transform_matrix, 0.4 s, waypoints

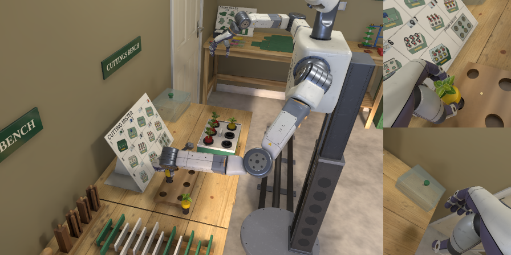R 500 -383 1181, 0 0 -100, 100 0 0, 65, tips 15 7 125, 21 87 125, 4 87 125, -12 88 122, -27 88 109. L 571 313 879, -12 -23 -97, -77 63 -5, 29, tips 15 -25 124, 24 -70 125, 6 -69 125, -10 -40 61, -21 -39 55. Base. Camera 227 1280 1771, 21 -81 -54, -96 -26 2
right matrix: 0.000 1.000 0.000 0.500 1.000 0.000 0.000 -0.383 0.000 0.000 -1.000 1.181; gripper: 0.065; thumb: 0.015 0.007 0.125; index: 0.021 0.087 0.125; middle: 0.004 0.087 0.125; ring: -0.012 0.088 0.122; little: -0.027 0.088 0.109
left matrix: -0.621 -0.774 -0.123 0.571 -0.742 0.631 -0.226 0.313 0.252 -0.049 -0.966 0.879; gripper: 0.029; thumb: 0.015 -0.025 0.124; index: 0.024 -0.070 0.125; middle: 0.006 -0.069 0.125; ring: -0.010 -0.040 0.061; little: -0.021 -0.039 0.055
base: 0.000 0.000 0.000

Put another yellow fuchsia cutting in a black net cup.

right middle: 0.004 0.088 0.125; little: -0.028 0.090 0.109
left matrix: -0.622 -0.773 -0.124 0.566 -0.741 0.632 -0.226 0.308 0.253 -0.048 -0.966 0.972; gripper: 0.014; thumb: 0.016 -0.038 0.121; index: 0.023 -0.064 0.124; middle: 0.006 -0.062 0.123; ring: -0.010 -0.041 0.057; little: -0.021 -0.040 0.052
